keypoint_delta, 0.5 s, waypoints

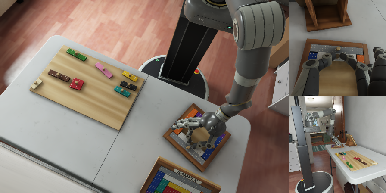R 325 970 238, -47 77 -43, -74 -7 67, 10, tips 0 -17 175, 30 111 168, 0 16 178, -30 110 168. Camera 1015, 9 90 42, 99 -10 0

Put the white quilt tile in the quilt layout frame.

R500498500508501493493500507t500494500i500502499m500506500r500502499
